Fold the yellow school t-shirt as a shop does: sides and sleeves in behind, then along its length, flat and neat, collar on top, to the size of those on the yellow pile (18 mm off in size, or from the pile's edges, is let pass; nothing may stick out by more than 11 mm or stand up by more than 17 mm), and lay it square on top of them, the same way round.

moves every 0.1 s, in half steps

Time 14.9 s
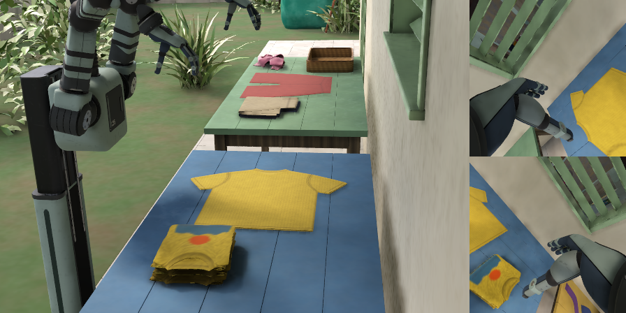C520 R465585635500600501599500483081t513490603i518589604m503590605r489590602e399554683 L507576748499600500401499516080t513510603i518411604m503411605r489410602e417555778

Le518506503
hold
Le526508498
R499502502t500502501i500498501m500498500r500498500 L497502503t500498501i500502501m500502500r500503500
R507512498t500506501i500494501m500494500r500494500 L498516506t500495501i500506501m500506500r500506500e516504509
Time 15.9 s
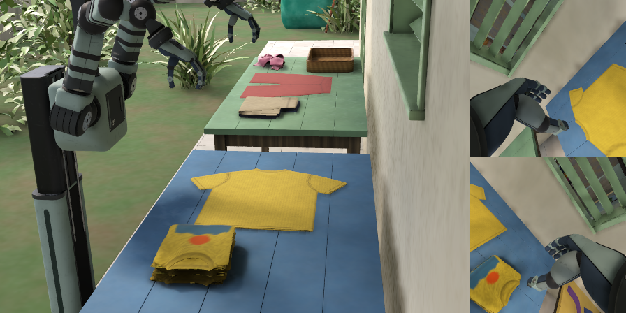C520 R471595633500600500599500484057t513505604i518574605m503574605r490574602e405556684 L507587751499600500401499514057t513496604i518426605m503426605r490426602e421555787

R529558494t500512500i500489500m500488500r500489500 L498566518501496498500t500488500i500511500m500512500r500511500e513506546
R528564496t500505500i500498500m500499500r500495500 L500572519498496499500t500495500i500502500m500501500r500505500e517508545
R524570497t500499500i500499500m500499500 L500580521498496499500t500501500i500501500m500501500e518510541
R519574500t500499500i500498500m500498500r500498500 L498584520500494500500t500501500i500502500m500502500r500502500e518510535
R511578506t500503500i500496500m500495500r500497500 L497588518500494500500t500496500i500504500m500505500r500503500
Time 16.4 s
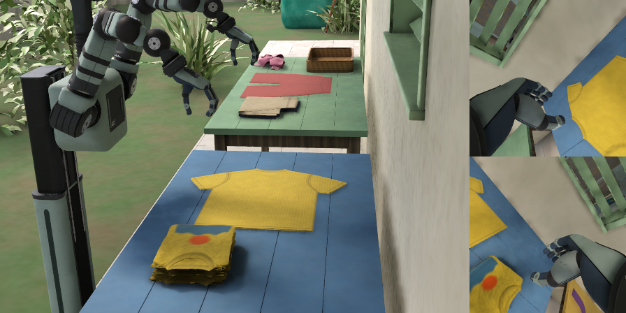C520 R478613632500600500599500484042t513512604i518566605m503567605r490566602e415561686 L508608756500600500400500510042t513489605i518434605m503433605r490434602e424557799

R509584511t501512498i500493499m500497499 L497592516500494500500t500489498i500506499m500503499
R508588521500498500500t500501500i500499500m500499500r500499500 L496596513500492500500t499500500i500501500m500501500r500501500
R509592530t500501500i500499500m500499500 L494600513500492500500t500499500i500501500m500501500
R511594539i500501501e530526526 L490602512500492500500t501493499i500505499m500503499
R511596545e517514520 L486604512500492500500t500500501i500499500m500501500
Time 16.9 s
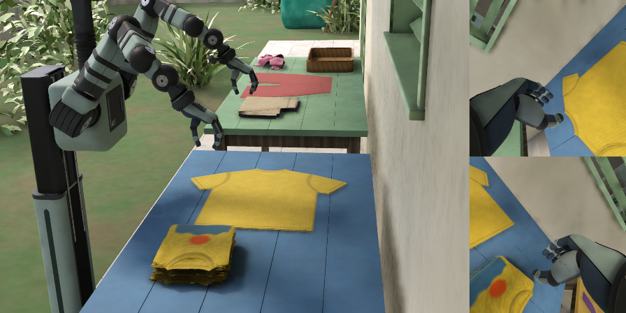C520 R481637638500600500599500485033t513516604i518562605m503563605r490563602e424567692 L507634759500600500400500503032t513483604i518439605m504438605r490437602e431561803

R511594552e506506508 L479606512500490500500t500501500i500499500
R509594553e504502499 L474606511500490500500
R507592550501502498500i500500499e507506490 L470606509500490500500t500502500
R507590550e512508481 L468602509500490500500
R503588549500500500500e515510471 L464598508500490500500
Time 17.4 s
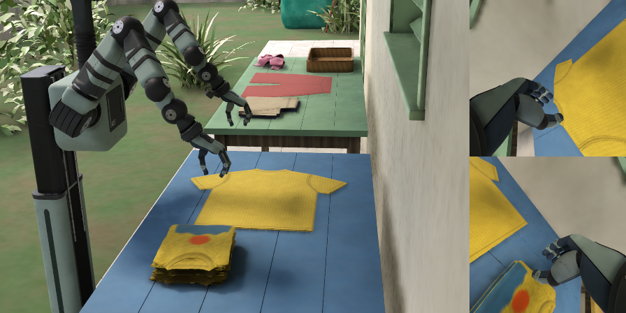C520 R484662651500600500599500484033t513516604i518562605m503562605r490563602e426568691 L500662762500600500400500494033t513484604i518438605m503438605r490437602e442568801

R498582546e517512466 L462592509501492498500
R489580547e526522479 L460588508501492498500
R485576548e529526486 L458580508500492500500
R481570548e531530495 L453572508500494500500
R479566548e533532502 L449568509498494499500
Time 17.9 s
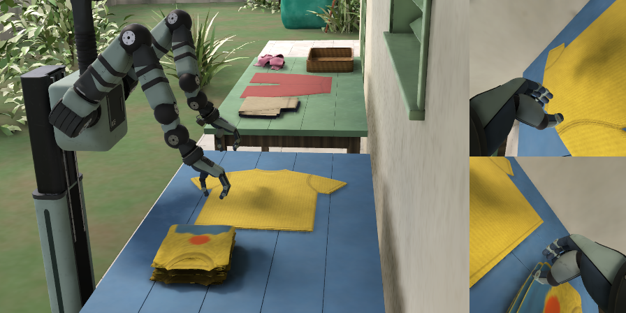C520 R482683664500600500599500485033t513516604i518562605m503562605r490563602e431573686 L490684764500600500401500487033t513484604i518438605m503438605r490437602e452577791

R475562547e532534499 L447562509500494500500
R474558544e529534503 L447556509500494500500
R472552542e526534504 L447550509500496500500
R475546538e525532500 L450544507500496500500
R478540535e523530499 L453538508
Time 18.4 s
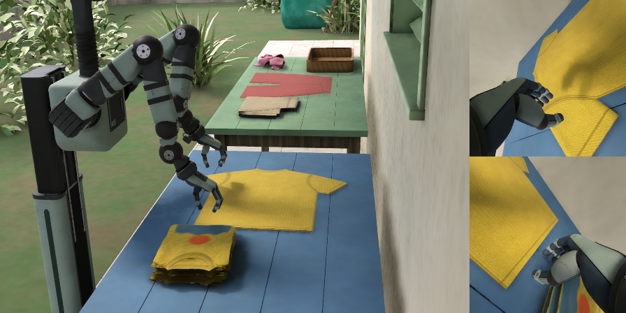C520 R475698675500600500599500485033t513516604i518562605m503562605r490563602e439581687 L476699766500600500401500483033t513484604i518438605m503438605r490437602e459587778

R480536531e521530498 L458534506500498500500
R481530528e518528497 L463528505500496500500
R485522520e513520500 L469522505
R491512510e507514504 L482512503
hold
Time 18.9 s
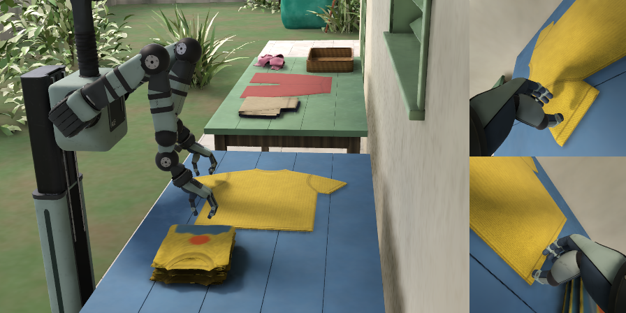C520 R472705681500600500599500485033t513516604i518562605m503562605r490563602e442587687 L468705767500600500402500481033t513484604i518438605m503438605r490437602e460596767

hold
R499498502
hold
hold
L496498501
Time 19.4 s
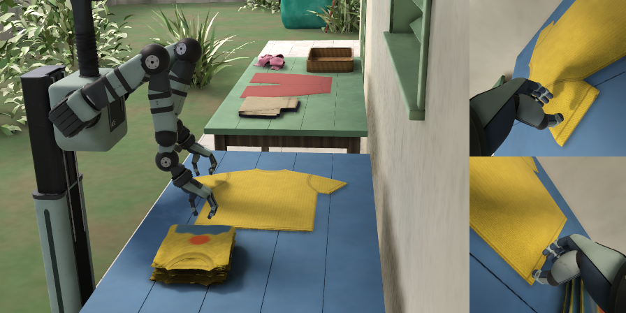C520 R472705681500600500599500485033t513516604i518562605m503562605r490563602e442587688 L468705767500600500402500481033t513484604i518438605m503438605r490437602e460596767

hold
hold
R498502499 L494502498
R498506499 L492506498501500498500
R496510501501500498500 L490510497501500496500e503524478
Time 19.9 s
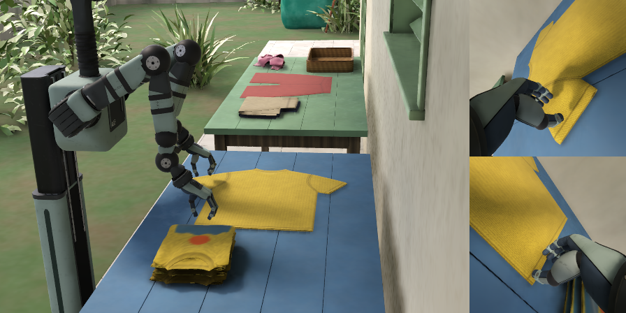C520 R472706681500600500599500485033t513516604i518562605m503562605r490563602e443588687 L467706767501600500402501481033t513484604i518438605m503438605r490437602e460597765

R496512501 L490512497501500496500e505532483
R496514501499500497500 L490514497501500496500e507534485
R497516501 L490516497e506534487
R497516501 L492516498499500497500e507526492
R497514501 L494514498e504522495
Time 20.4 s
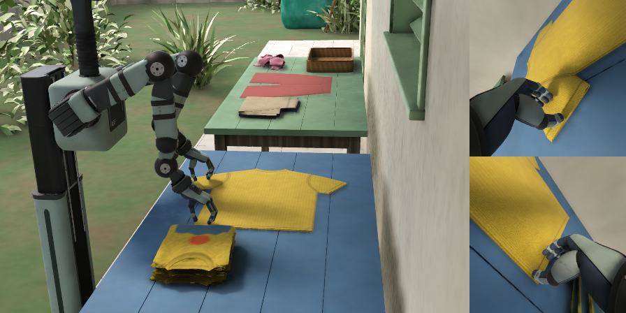C520 R471710681501600499599499485033t513516604i518562605m503562605r490563602e445592688 L466710766503600500402503481033t513484604i518438605m503438605r490437602e461605760

R497510501 L496512499
R499508502 L497510501
hold
L497502501
hold
hold
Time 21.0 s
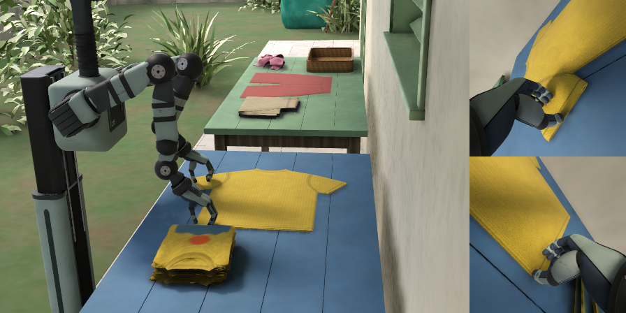C520 R471712681502600499599498485033t513516604i518562605m503562605r490563602e446594688 L466712766503600500402503481033t513484604i518438605m503438605r490437602e462607760

R502502501t500503500i500498500m500497500r500496500 L502504501t500497500i500503500m500503500r500504500
R504502499t500505500i500496500m500495500r500495500 L506504502t500495500i500504500m500505500r500505500
R506502500r500495500 L508504502i500504500r500505500
R506502500t500504500i500497500m500496500r500495500 L507506504i500504500m500505500r500505500
R506502500t500504500i500497500m500496500r500495500 L505504504t500496500i500504500m500505500r500505500
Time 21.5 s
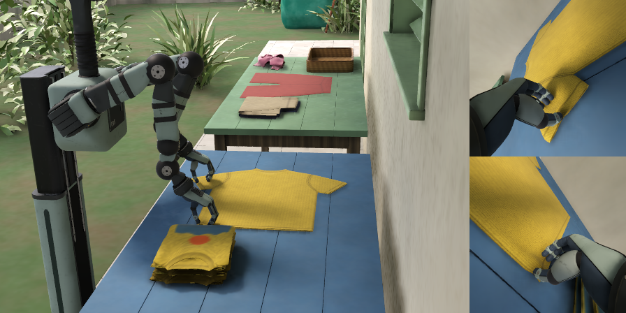C520 R473712681502600499599498485025t513520604i518557605m503557605r490558602e446594688 L467712766503600500402503481026t512481604i518442605m504443605r490442602e462607762

R506502500t500504500i500497500m500496500r500495500 L506504502t500496500i500504500m500505500r500505500
R506502500t500504500i500497500m500496500r500495500 L508506502t500501500i500504500m500505500r500505500
R506502500t500504500i500497501m500496501r500495500 L508504502i500504500m500505500r500505500
R504502499t500504500i500497501m500496501r500495500 Li500504500m500505500r500505500
R504502501t500505500i500497501m500496501r500494500 L506506502i500504500m500505500r500505500
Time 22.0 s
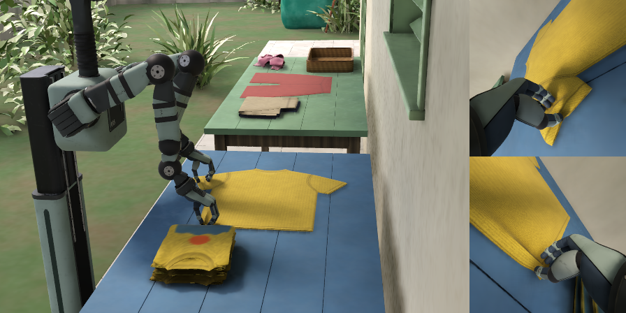C520 R474712681502600499599498485014t513524605i517552605m503551605r490550602e446594687 L468712767503600500402503481021t512483605i518448605m504450605r490450602e463606764

Rt500505500i500495500m500495500r500494500 Li500504500m500505500r500505500
Rt500505500i500495500m500495500r500494500 L501504503i500505500m500505500r500505500
Rt500505500i500494500m500494500r500494500 Li500505500m500505500r500506500
Rt500506500i500494500m500495500r500494500 Li500505500m500505500r500506500
Rt499506500i500494500m500494500r500495500 Li500505500m500505500r500506500
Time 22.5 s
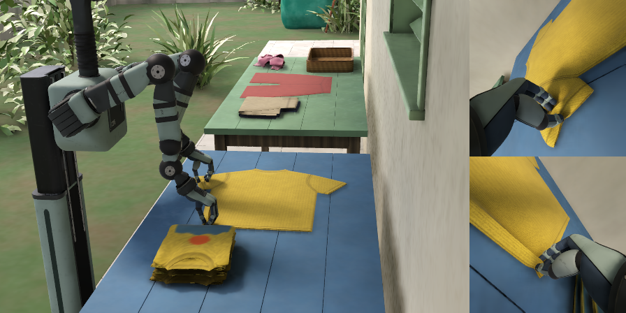C520 R475711681502600499599498485003t513529605i518546606m503544606r489541603e446594687 L469712767503600500402503481016t512485605i518455605m503457606r489458603e463605765

R496504501t499507499i500493498m500494499 Li500505500m500505500
Ri500496499m500498499 Li500506499
Rt501518494i499491496m501494497 Lt501489499m500502499
Rt503530487i498485493m501491495 Lt502476495i499510496m501505497
Rt504537480i497479489m501488493 Lt503465488i498515492m501509495
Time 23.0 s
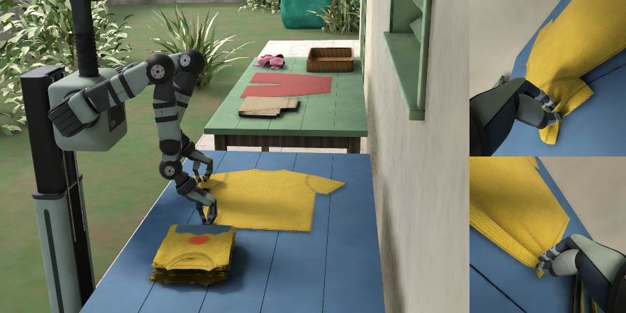C520 R475711681502600499599498485000t513531606i518543606m504543606r489538603e446594687 L469712767503600500402503481001t513477604i517463603m504462605r490462603e463606764

Lt503468486i498515491m501509494
Ri497479489 Lm500508495
Lt503469486i497517490
Lm501507496
R500500500 L503494499
R500492500 L505480497499502502500t503469486
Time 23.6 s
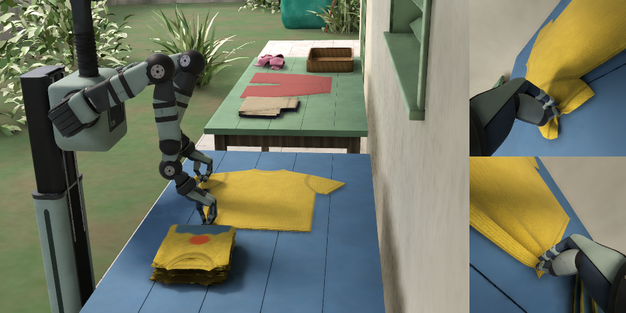C520 R475711681502600499599498485000t513531605i518543606m504543606r489538603e446594687 L469711767503600500402503481000t513473604i518462604m504464604r490462602e463605764

R502486501501500503500 L511470499499504502500
R504484501503500505500 L513464500499506502500
R504484499503500505500 L518460497499506504500t503469485
R506484500500500506500 L522458496501508504500
R509484499500500508500 L526456496501508504500
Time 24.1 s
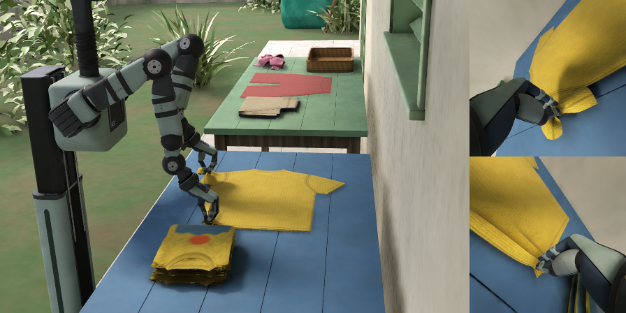C520 R476708680498600501599502485000t513531605i518543606m504543606r489538603e444590686 L473703766501600500401501485000t514473604i518461604m503464604r490462602e462593777

R513484500501500509500 L531456495500510506500
R513484498501500509500 L534456492500512506500
R513484498501500509500 L538456491500512506500
R514484496503500511500 L540460492501512509500
R514486496503500511500 L544464493501514509500
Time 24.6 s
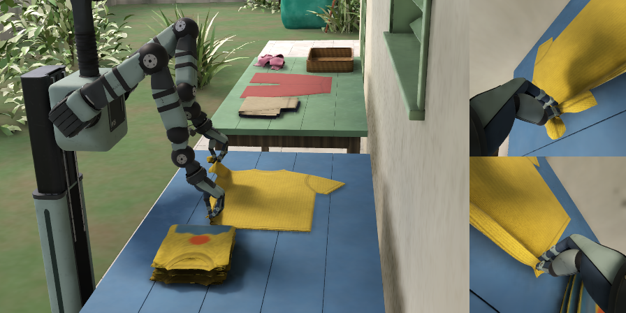C520 R480704680488599502598512485000t513531605i518543606m504543606r489538603e441586685 L484691764494600501400494496000t514473604i518461604m503464604r490462602e456582795

R516486497503500511500 L547468492500514508500
R518488497500500513500 L549472492500514508500e496502541
R518490497502500513500 L549478492499516510500
R516492497502500513500 L550484493499516510500
R516496497502500513500 L551492491500516508500
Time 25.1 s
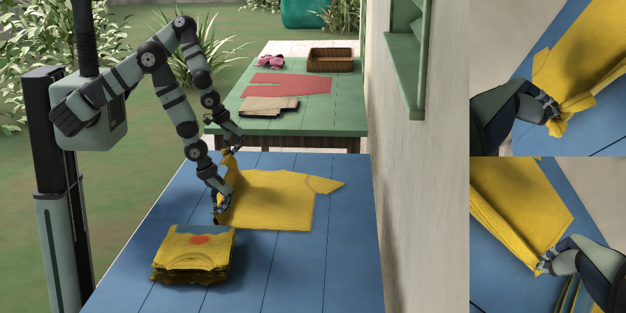C520 R484701679477597504596523485000t513531605i518543606m504543606r489538603e441585683 L497685762486599502401486509000t514472604i518461604m503464604r490462602e455582804

R516498497502500513500 L551498491500516508500
R518498497502500513500 L549504490499516510500
R518500497502500513500 L549512490499514510500
R516504497502500513500 L547518490500514508500
R514506496503500511500 L547524492498514508500
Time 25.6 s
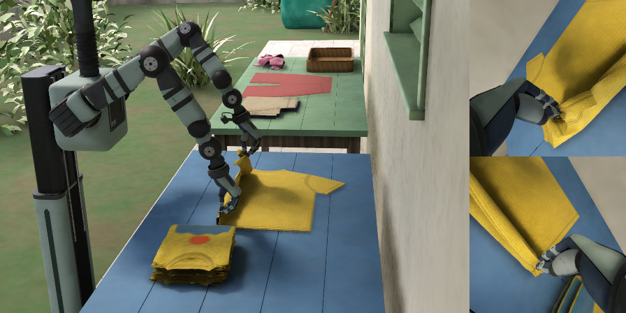C520 R489701679465594505592535485000t513531605i518543606m504543606r489538603e443588682 L510688760477597504405477523000t514472604i518461604m503464604r490462602e459588802

R513506498501500511500 L544528493498512508500
R513506498501500511500 L540532492498512508500
R513508498501500509500m501488494 L538534493498512508500
R511510497501500509500 L535536494498510506500
R509510499501500509500 L532536493498508506500
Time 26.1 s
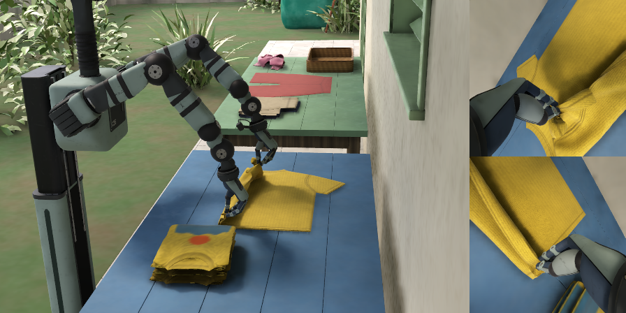C520 R492703678457590507589543486000t513532605i518543606m503543606r489538603e446593681 L520695759471596505410471532000t514472604i518461604m503464604r490462602e466599796

R507510498502500507500 L527536494498508506500
R507510498500500506500 L523536495499508504500
R507510498500500506500 L520534498499506502500
R504508499 L513528498497504501500
R502506501501500503500 L509524499497504501500
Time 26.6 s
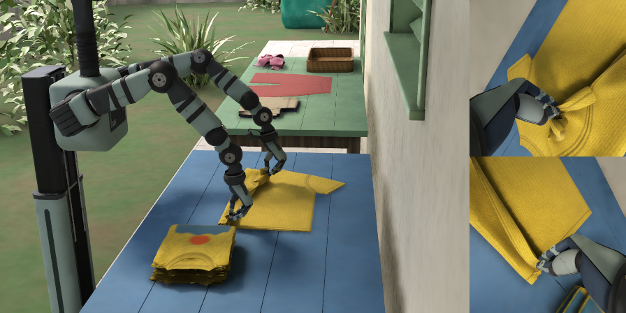C520 R495707678451587508586549486000t514533605i518543606m502539605r489538603e448598680 L527706757467594505414467539000t514472604i518461604m503464604r490462602e469610791

L505514497
L501506498
hold
hold
R498500499
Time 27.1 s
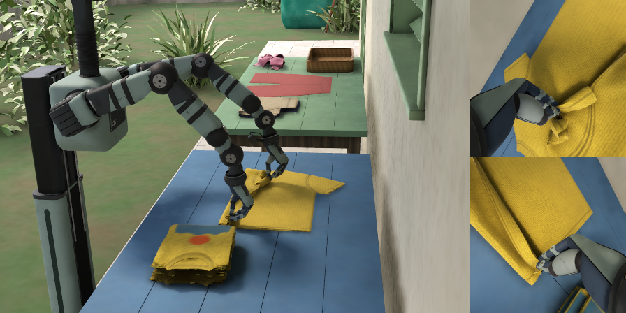C520 R495707678451587508586550486000t514533605i518543606m502539605r489538603e448599680 L528708757467594505414468540000t514472604i518461604m503464604r490462602e470613790

hold
L496498501
R498500499 L493500502
R500502500 L491500503
R501504498 L489502503
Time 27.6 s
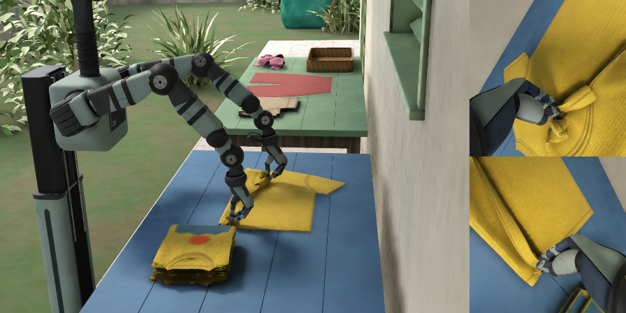C520 R495708678451587508585550486000t514533605i518543606m502539605r489538603e448599680 L527708757467594505414468540000t514472604i518461604m503464604r490462602e470613791

R503504499 L487502502
L487502502
R500502500 L491502503
L493500502
hold
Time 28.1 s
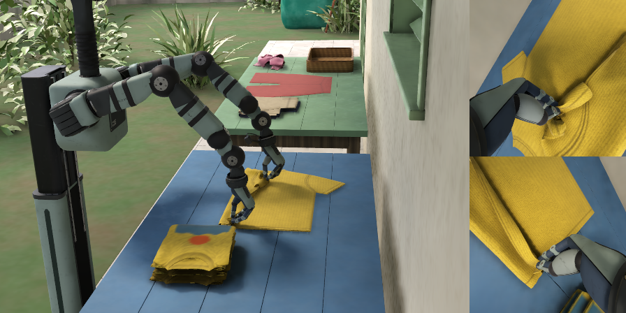C520 R496709677451587508585550486000t514533605i518543606m502538605r489538603e449601680 L525709758467594505414468540000t514472604i518461604m503464604r490462602e469612792

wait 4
R496498501
hold
hold
R500498500499500496500t503534481 L501498498501500498500
R503496499499500491500t502528486i498483492m501497497r500503500 L503498497500500494500t502474489i498513493m501503497r500497500
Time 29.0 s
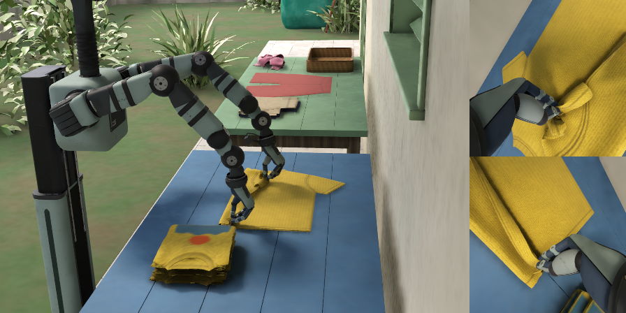C520 R496709678452587508586549486000t514533605i518543606m502538605r489538603e449600680 L526709758467594505414468540000t514472604i518461604m503464604r490462602e469612792

R503496499497500489500t500509495i499498498m501508500r499511501 L503498497499500491500t500490496i500497500m500491500r499489501
R503496499497500489500t499490499i500512500m500515501r499518500 L503496497498500493500t499505500i500483501m499480501r499482500
R504496499500500487500t499485500i500515499m501519501r499518500 L503496497498500493500t499510501i500480501m499479501r499482500
R504496499500500487500t499482500i500516498m501517500r501513500 L505498497499500491500t499514501i499481499m499482500r501487500
R504498499497500489500t500490500i500509499m501509500r501507499 L505498497500500492500t500508501i500491500m500492500r501493499
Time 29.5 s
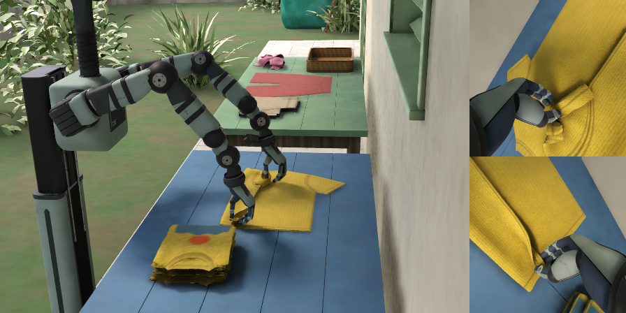C520 R498708677461592506591539486023t513522604i518557605m503557605r489557603e448598680 L528709757474596504412475540023t513479604i518443605m503443605r489443603e469611793

R504498499497500489500t500497500i500503500 L503496497500500494500
R503498499499500489500 L503496497498500493500
R503496499499500489500m500499500 L503498497498500493500t500499500i500501500
L501498498499500496500
R500498500
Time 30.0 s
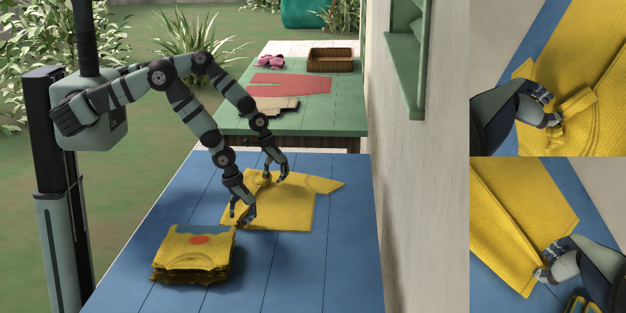C520 R499708677469595505594531485029t513519604i518560605m504560605r489560602e447597681 L529709756479598503411480541029t513481604i518440605m503440605r490440602e469611793

hold
hold
hold
R501498498499500496500t500499500i500501500m500501500r500501500 L503500499499500496500t500501500i500499500m500499500r500499500
R504498499498500493500m500502500 L507500498499500491500t500502500r500498500
R509496499499500491500 L509500497498500487500
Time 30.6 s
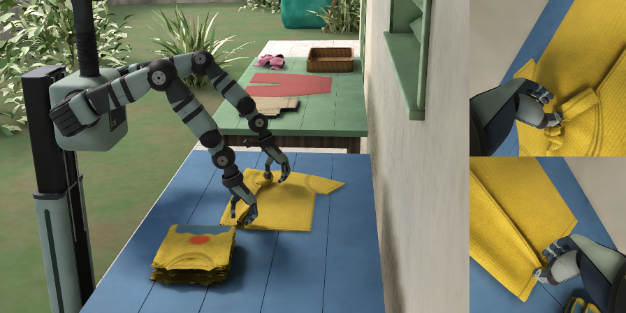C520 R501708677472596504595528485030t513518604i518561605m504561605r489561602e447597681 L531709756483599502410484541030t513482604i518439605m503439605r489439602e469611794

R511496497499500489500t500499500r500501500 L514500496498502487500i500499500
R516494497498500487500 L521500494498502487500
R518494497498500485500 L526498491497502484500
R522490496498500485500 L535494488497504484500
R525486495497500484500 L540492487498506485500
